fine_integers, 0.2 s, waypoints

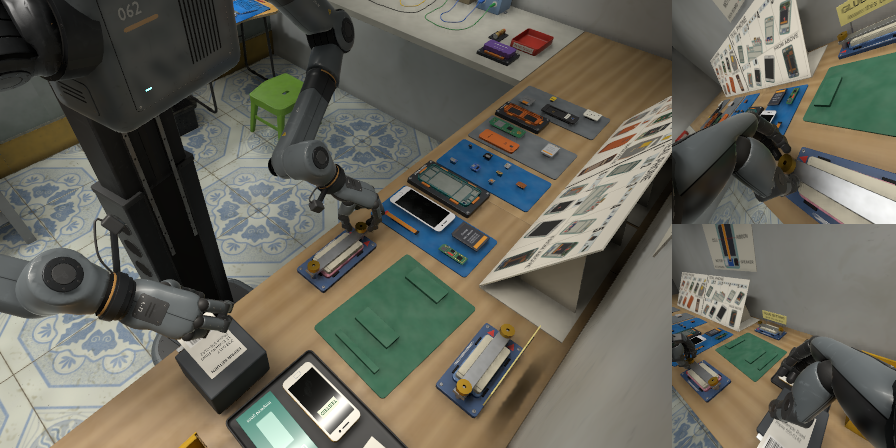R 321 -215 202, -4 58 -82, 100 7 0, 34, tips 17 21 123, 26 72 124, 6 72 125, -13 40 67. L 376 175 57, 3 2 -100, -76 -65 -3, 32, tips 17 -22 124, 26 -71 125, 6 -71 125, -13 -40 67. Base. Camera 682 -429 819, -35 57 -75, 84 54 2
32142,-21481,20246,-17914,-19285,-5668,3448,1663,2111,12309,2582,7207,12446,560,7211,12460,-1309,4003,6667,37565,17458,5708,-28278,12934,-213,3179,1694,-2242,12376,2570,-7093,12497,560,-7050,12475,-1310,-4027,6681,0,0,0

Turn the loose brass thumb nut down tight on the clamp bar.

32154,-21531,20230,-17911,-19279,-5672,3459,1609,2133,12308,2543,7190,12441,560,7178,12410,-1324,4001,6677,37674,17414,5701,-28254,12956,-216,1228,1694,-3442,12376,2470,-5993,12497,560,-5950,12475,-1313,-4035,6682,5,-3,-1
